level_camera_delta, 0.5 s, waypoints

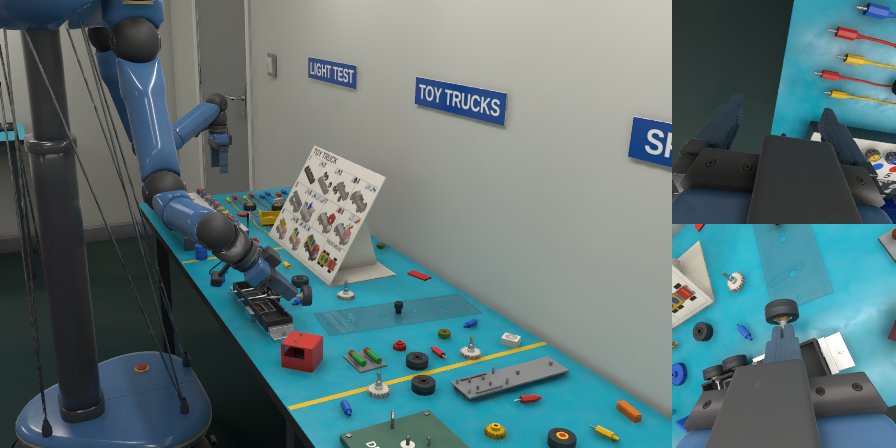R -93 588 1340, 62 71 33, 23 24 -94, 2. L -410 563 2383, 0 100 0, 43 0 -90, 94. Base. Camera 668, 0 31 95, 100 -1 0

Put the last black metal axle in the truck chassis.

R470515496476476486499 B500500500
